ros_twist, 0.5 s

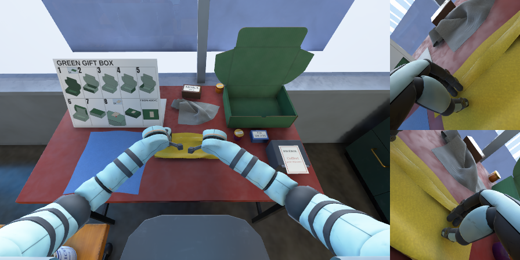R 476 -50 813, 0 0 -100, 100 0 0, 12, tips 13 27 104, 17 51 105, 4 52 105. L 488 114 814, 0 -1 -100, -100 0 0, 13, tips 13 -26 104, 17 -52 105, 4 -52 105. Base. Head 0 52. Camera 87 0 1464, 58 0 -81, 0 -100 0

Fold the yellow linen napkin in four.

right_twist: {linear: {x: 0.015, y: 0.000, z: -0.001}, angular: {x: 0.00, y: 0.00, z: 0.00}}
right_gripper: {position: 0.075}
right_thumb: {thumb_x: 0.000, thumb_y: -0.062, thumb_z: -0.006}
right_index: {index_x: 0.000, index_y: 0.043, index_z: -0.002}
right_middle: {middle_x: 0.000, middle_y: 0.050, middle_z: -0.002}
left_twist: {linear: {x: 0.014, y: 0.000, z: -0.001}, angular: {x: 0.00, y: 0.00, z: 0.00}}
left_gripper: {position: 0.067}
left_thumb: {thumb_x: 0.000, thumb_y: 0.038, thumb_z: 0.000}
left_index: {index_x: 0.000, index_y: -0.062, index_z: -0.006}
left_middle: {middle_x: 0.000, middle_y: -0.036, middle_z: 0.000}
cmd_vel: {linear: {x: 0.000, y: 0.000}, angular: {z: 0.000}}
head: {pan: 0.00, tilt: 0.00}
